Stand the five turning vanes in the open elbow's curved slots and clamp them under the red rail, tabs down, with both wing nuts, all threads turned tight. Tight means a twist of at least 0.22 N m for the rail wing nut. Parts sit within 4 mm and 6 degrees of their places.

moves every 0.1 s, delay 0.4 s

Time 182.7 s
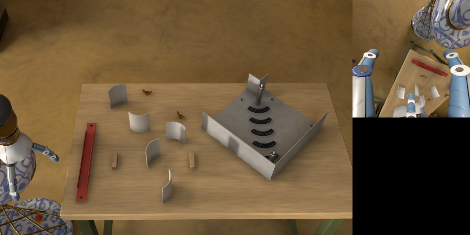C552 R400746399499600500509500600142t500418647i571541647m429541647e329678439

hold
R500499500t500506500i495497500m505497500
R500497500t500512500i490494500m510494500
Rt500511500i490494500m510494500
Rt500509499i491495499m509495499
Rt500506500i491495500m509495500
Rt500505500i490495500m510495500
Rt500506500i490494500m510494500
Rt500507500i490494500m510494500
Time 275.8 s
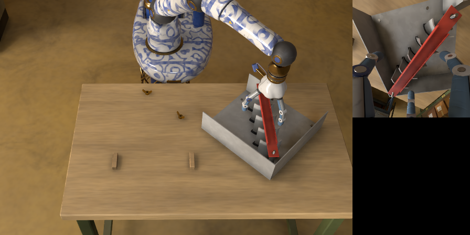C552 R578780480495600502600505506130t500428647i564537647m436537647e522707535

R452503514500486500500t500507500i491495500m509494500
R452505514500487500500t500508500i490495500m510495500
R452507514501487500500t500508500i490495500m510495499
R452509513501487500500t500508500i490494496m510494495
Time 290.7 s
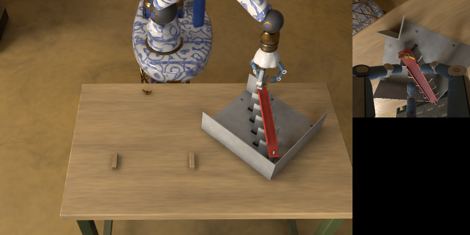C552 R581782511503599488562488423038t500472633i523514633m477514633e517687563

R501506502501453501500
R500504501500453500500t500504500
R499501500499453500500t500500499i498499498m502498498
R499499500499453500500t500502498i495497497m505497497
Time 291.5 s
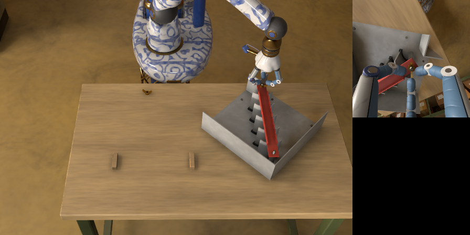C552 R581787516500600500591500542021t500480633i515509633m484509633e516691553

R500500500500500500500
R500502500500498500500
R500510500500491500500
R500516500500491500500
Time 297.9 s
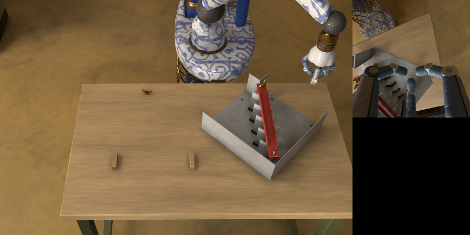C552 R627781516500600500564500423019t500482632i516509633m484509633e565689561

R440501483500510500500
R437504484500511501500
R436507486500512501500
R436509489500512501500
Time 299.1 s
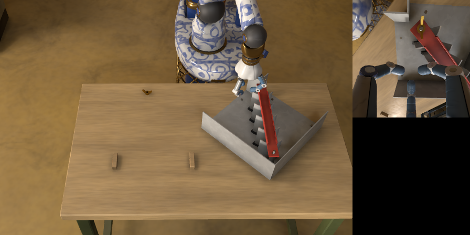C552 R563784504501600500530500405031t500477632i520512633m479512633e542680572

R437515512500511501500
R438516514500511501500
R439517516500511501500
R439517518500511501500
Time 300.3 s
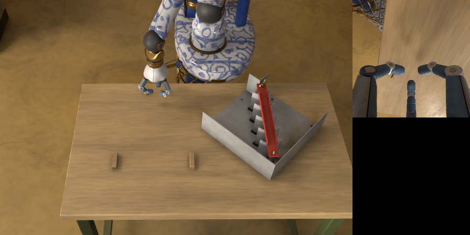C552 R481806524501600500480500402031t500477632i520512633m479512633e523684563

hold
hold
R501506506500497500500
R502513512500494500500t500504500i497499500m503498500
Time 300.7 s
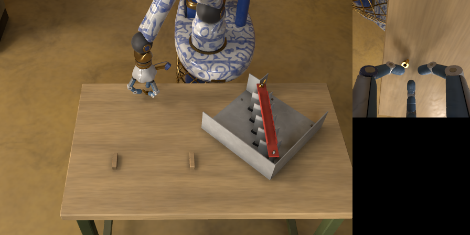C552 R473812528500600500475500403031t500477632i520512633m479512633e516687559

R502517510500495500500t500506500i496498500m504497500
R501518503i496497500m504497500
R500512500t500504500i496497500m505497500
Rt500503500i496497500m505498500
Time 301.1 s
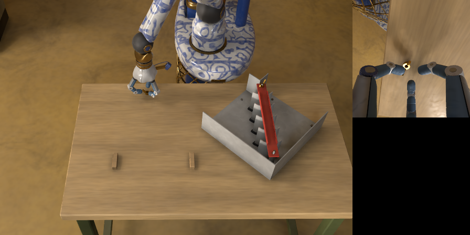C552 R473813529500600500476500403031t500477632i520512633m479512633e516687559

Rt500503500i495498500m505498500
Rt500498500i495498500m505497500
Rt500498500i498499500m500500499
Rt500502499i498498498m502498498
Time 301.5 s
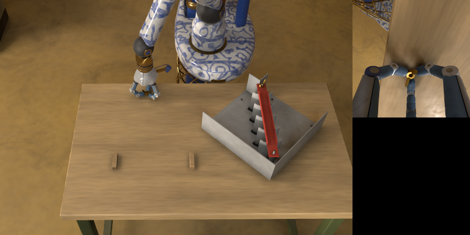C552 R473820531500600500481500402019t500483632i516509633m484509633e512689556

Rt500506497i496497496m504497496
Rt500507497i494496495m507496495
R501498500t500505497
R503487498500499500500t500505497i494496496
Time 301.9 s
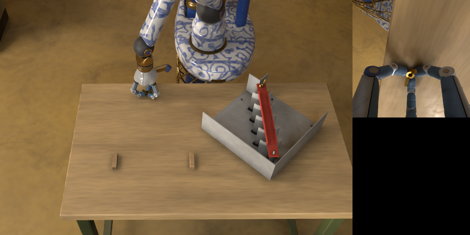C552 R473819531500600500481500402015t500482633i512507633m488507633e512689556

R508475494500497500500
R520467483500492500500
R533464473501487500500
R542467466501484500500
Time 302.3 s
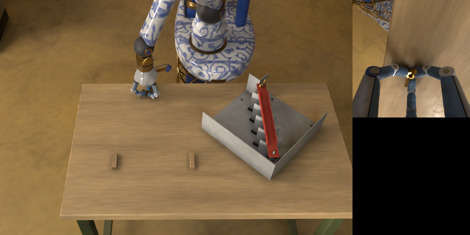C552 R474819531500600500481500402012t500484632i512507632m489507631e512689556

R546473463501483500500
R548477461500482500500
R549479461500481500500
R550481461501481499500
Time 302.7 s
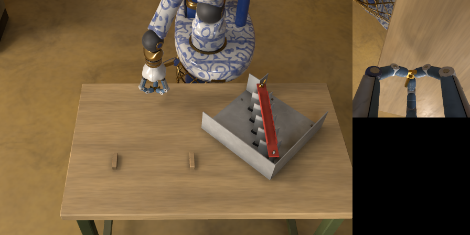C552 R484804523500600500495500400012t500484632i511507632m489507631e522684563

R550484460501481499500
R550486459500481499500
R550487459500481499500
R550488459500481499500
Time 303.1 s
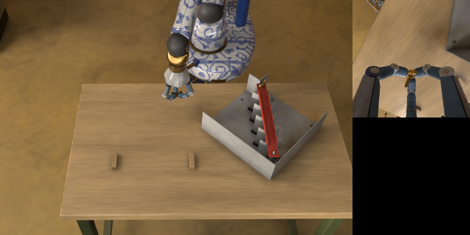C552 R505794506498600501522501403012t500484632i511507632m489507631e530682565

R550489459500481499500
R550490459500480499500i494497497m506496497
R551491459500480499500
R551493459500481499500
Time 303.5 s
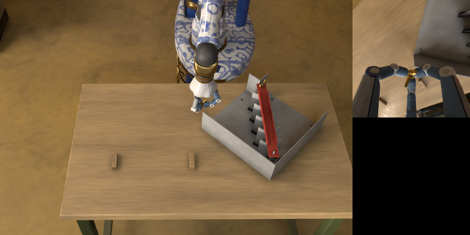C552 R526788488498600502549503413012t500484632i511507632m489507631e535685558

R551494459500481500500
R551496458500480499500
R550499458500480499500
R547503460499482499500
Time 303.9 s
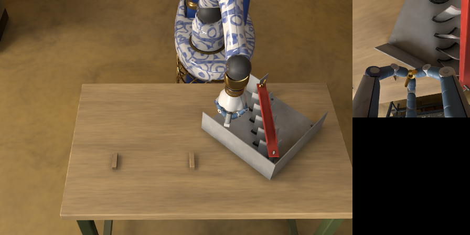C552 R548784470498600503572503431012t500484632i511507632m489507632e540692546

R543507463499484499500
R531511473499488499500
R518514483499492499500
R508509492
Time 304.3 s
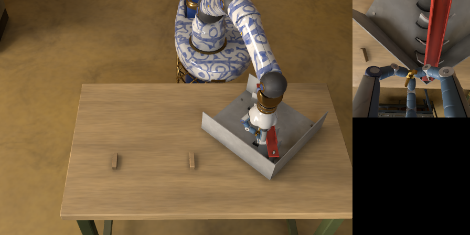C552 R570783452498600504589504455012t500484632i511507632m489507632e549707529

hold
hold
hold
hold
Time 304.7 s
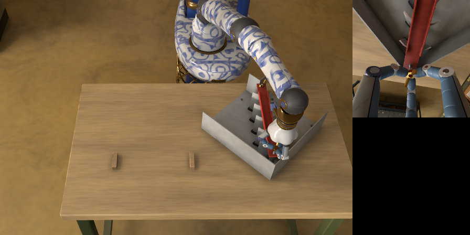C552 R582787442498600503595503469012t500484632i511507632m489507632e558728517

R498502501499500500500
R497504503498500499500i494497496m507497495
R497504504
R499503502
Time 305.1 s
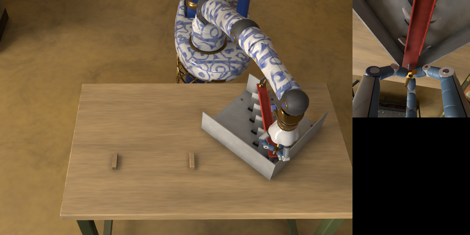C552 R582788441498600503595503470012t500484632i511507632m489507632e558730517

R500504500
R500506500
R500507500
R500509500
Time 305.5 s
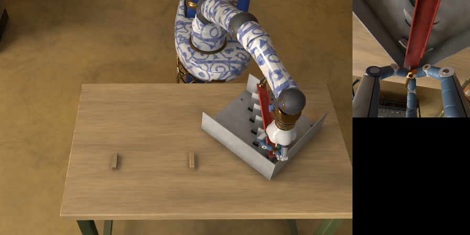C552 R581789442499600501595501470012t500485632i511507632m489507632e556724519

hold
hold
hold
R500501500500525500500
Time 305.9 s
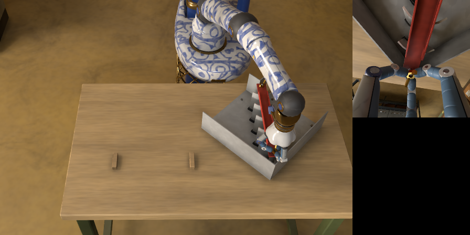C552 R581792442499600501595501470012t500485632i511508632m490507631e556724519

R499501500500549500500t500504499i495498498m504497498
R499500500501558500500t500501499i498499499m501498499
R499500500501560500500t500499500i500501500m499499500
R499499500500560500500t500498500i501501500m498499500
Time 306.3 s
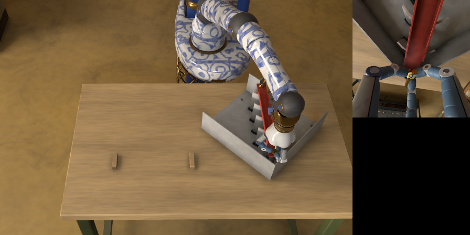C552 R581793442499600501595501470011t500485631i512508632m490507631e556724519

R501499502500560500500t500498500i500501499m497499500
R501497501500560500500
R500496501500559500500
R500496501500559500500t500501500m498497499
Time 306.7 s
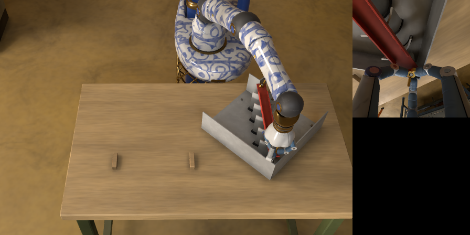C552 R581792442499600501545501411013t500484631i513508633m491509631e558724519

R501494501500555500500t500499500i502501500m497497499
R501482501500535500500t500493500i508504500m489501499
R500472501500513500500t500487501i513507501m482504499
R500479501t500484505i516509506m476508505
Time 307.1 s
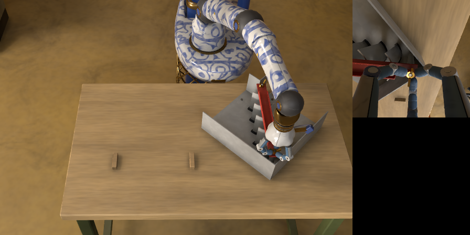C552 R581791442500600501450501414017t500482631i513509632m489511632e561723521

R500492500t500484511i514507511m483509512
R500499500t500487512i513507512m493506511
Rm497504508
hold
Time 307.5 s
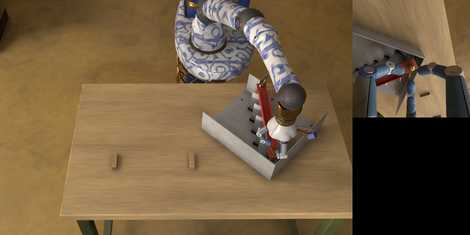C552 R581785443500600500419500442030t500476632i519512632m480511631e562722521

Rt500498502
Rt500499500m500500501
hold
R499499500499499501500
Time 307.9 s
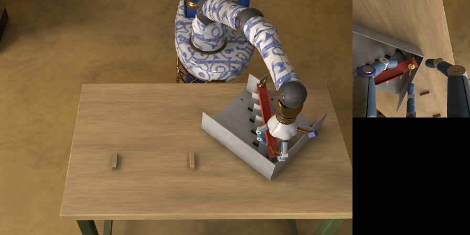C552 R581783443500600500419500442068t500458645i537522645m463521644e562722522

R495494497493495502500
R490490496487491504500e506466525
R488492496484488506500
R489498496484489507500
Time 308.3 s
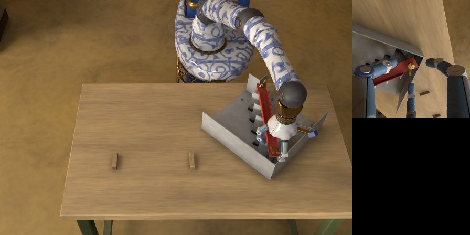C552 R581783443500600500419500442070t500457646i538522646m462521645e562722522

R493509496490493505500
R498516498
R502514498
R504506497
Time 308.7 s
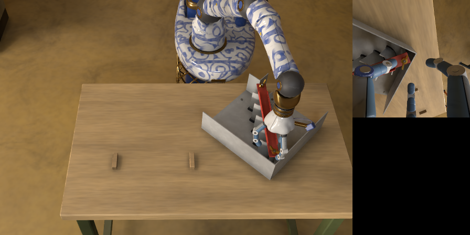C552 R577780440495598481428483432070t500457645i537522646m462521645e563711530

R506501489
R506500481
R498501479
R487500484
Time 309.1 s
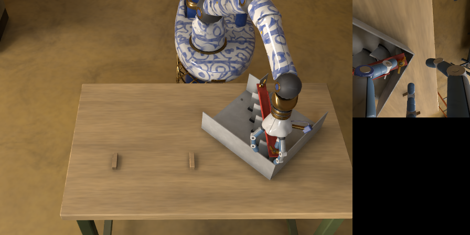C552 R576785439492597476432477431070t500457645i537522646m462521645e565708533

R479500494
R478500504
R483499514t500504500
R491499521
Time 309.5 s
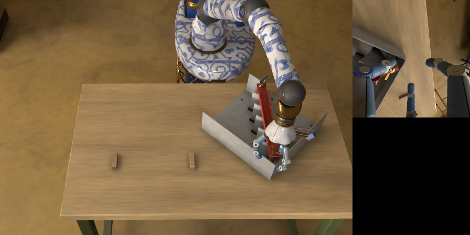C552 R578785433492597476432477431071t500455646i537522646m462521645e565716527

R503500522
R514501518t500499500
R521501508t500497500
R523501497t500495500
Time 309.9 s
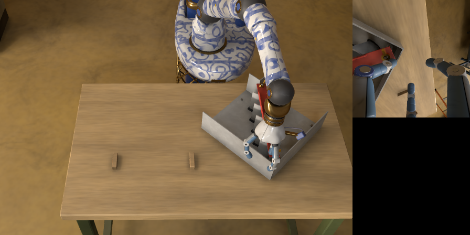C552 R570785433493597475431477431070t500457645i537522646m462521645e562712528

R517501486t500494500
R508500479t500494501
R494501479
R485501484
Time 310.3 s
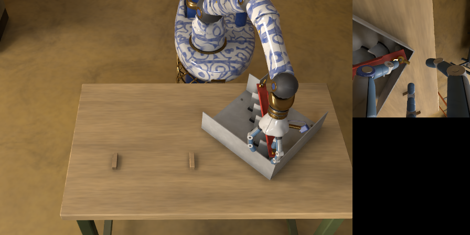C552 R575785439492597475431477431067t500462645i537522646m462521645e564708533

R479500495t500502500
R478500505t500504499
R484500516t500505499
R493499524
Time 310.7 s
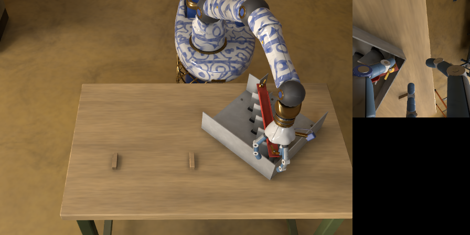C552 R577786432492597476432477431073t500453646i537522646m463521645e565716527

R506500523t500502500
R516501517
R522501506t500497501
R522500495
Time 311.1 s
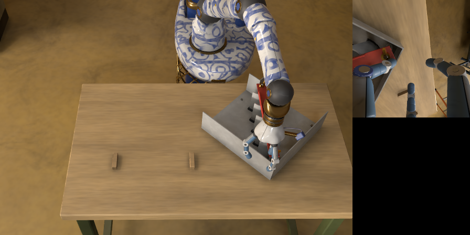C552 R569786435493597475431477431070t500458645i537522646m463521645e561712528

R515500485t500496501
R506500479t500497501
R493501479t500499500
R484501484
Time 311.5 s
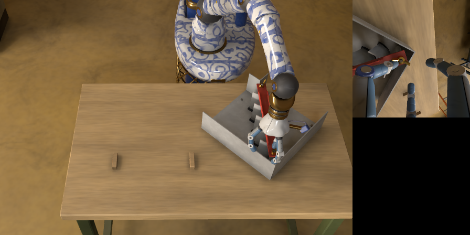C552 R575786439492597476431477431068t500460645i537522646m463521645e564708533

R478500496
R479500507t500504499
R485500517t500505499
R494499524
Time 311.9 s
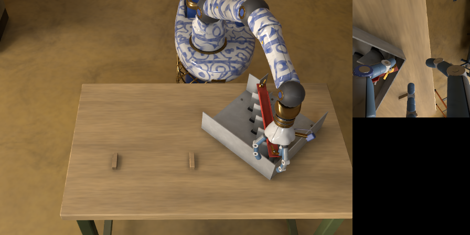C552 R577786432492597476432477431072t500454646i537522646m463521645e565716527

R507500522t500501500
R517501516
R523501505t500497501
R522501494t500496501
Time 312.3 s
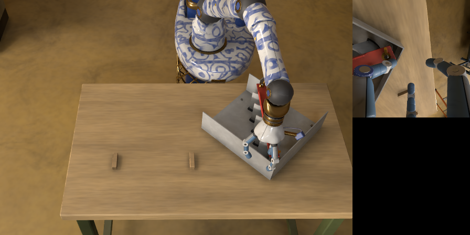C552 R569786435493597475431477431069t500458645i537522646m463521645e561712529

R514500484t500496501
R504500478t500497501
R492500480t500499500
R483501486
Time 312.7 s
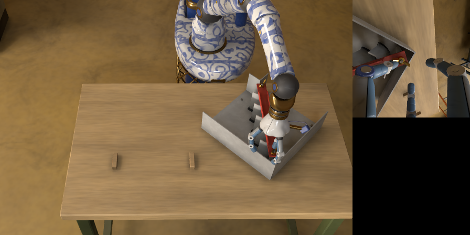C552 R576786439492597476432477431068t500460645i537522646m463521645e564708533

R478500497t500503499
R479500508t500505499
R486500518t500506499
R495499524
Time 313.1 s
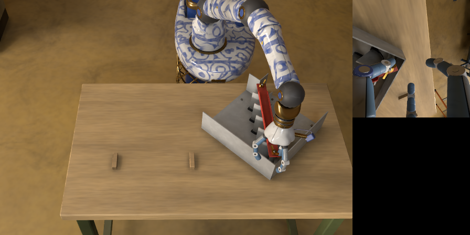C552 R576786432492597476432477431073t500453646i537522646m463521645e564716526

R506501520
R513499513t500501497i497498497m503499497
R512490507t500503493i493496490m508496490
R507483504501496501500t500508489i490494487m510494487
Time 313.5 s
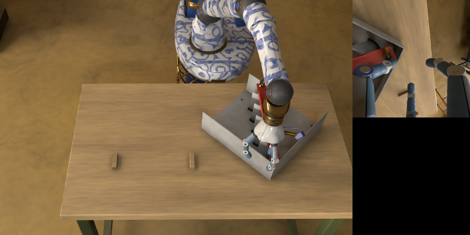C552 R570786435493597475431477431069t500459645i537522646m463521645e561711529

R507486502506477503500t500509491i491495490m509495490
R509495502511457506500t500507495i491495496m509495496
R510505502513447506500i491495499m509495499
R511510503512445504500t500502500i490494500m510494500
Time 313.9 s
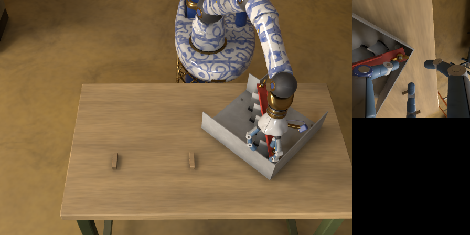C552 R573784440492597476432477430057t500464640i532519640m468518640e563707533

R511510503512445502500t500504500i495497500m505497500
R509508502511444500500t500506500i496497500m504498500
R505507501506444500500t500507500
R502506501502445500500
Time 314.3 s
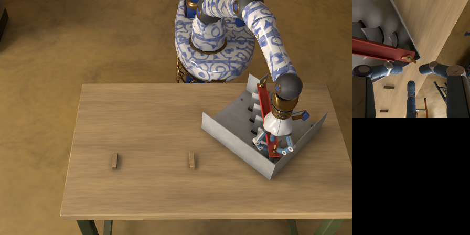C552 R578783441497599488488488401035t500472633i521512633m479512633e560711529

R501503502500445500500t500504500
R500502500499448500500t500501498i497498498m503498498
R499500500499467500500t500502500i500500499m500499500
R500499500500488500500t500501500
